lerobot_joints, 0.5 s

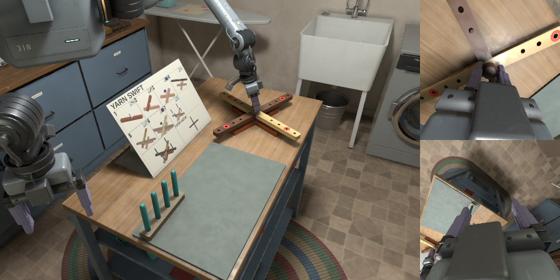R joints 83 -15 6 11 -64 -98 78, 660 -10 330, 0 0 -100, 0 -100 0, 94. L joints 83 123 -126 102 -37 -16 137, 98 701 85, 9 26 -96, 96 -29 1, 34. Torso joints 787. Base. Camera 1119 132 789, -75 26 -61, 35 94 -3
{"right_j1.pos": 82.9, "right_j2.pos": -15.4, "right_j3.pos": 5.6, "right_j4.pos": 10.6, "right_j5.pos": -63.9, "right_j6.pos": -98.3, "right_j7.pos": 78.3, "right_grip.pos": 100, "left_j1.pos": 82.9, "left_j2.pos": 123.0, "left_j3.pos": -125.6, "left_j4.pos": 102.2, "left_j5.pos": -37.1, "left_j6.pos": -16.1, "left_j7.pos": 137.4, "left_grip.pos": 36, "t1.pos": 787.1, "forward.pos": 0.0, "left.pos": 0.0, "turn_left.pos": 0.0}

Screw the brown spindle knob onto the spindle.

{"right_j1.pos": 82.9, "right_j2.pos": -15.4, "right_j3.pos": 5.6, "right_j4.pos": 10.6, "right_j5.pos": -63.9, "right_j6.pos": -98.3, "right_j7.pos": 78.3, "right_grip.pos": 100, "left_j1.pos": 83.6, "left_j2.pos": 122.0, "left_j3.pos": -127.6, "left_j4.pos": 101.2, "left_j5.pos": -35.7, "left_j6.pos": -16.1, "left_j7.pos": 137.4, "left_grip.pos": 0, "t1.pos": 787.1, "forward.pos": -0.1, "left.pos": 0.0, "turn_left.pos": 0.0}
